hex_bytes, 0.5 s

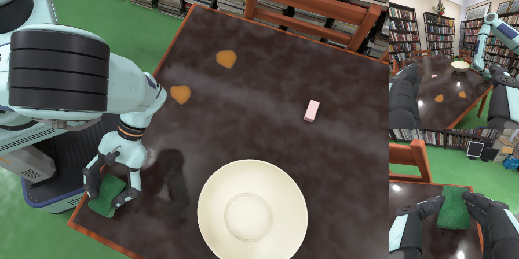R -263 803 166, -41 63 -66, -88 -9 46, 37, tips 0 -30 176, 15 27 177, -15 31 178. L -139 498 768, 45 7 -89, -88 -11 -46, 152, tips 0 92 177, 15 -91 178, -15 -91 178. Camera 1586, -5 92 39, 100 6 0

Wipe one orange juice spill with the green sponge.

5A07D5467B3186755BD308007DF80C80082C8028008237FF800800801800800800000800800800800800800800800800
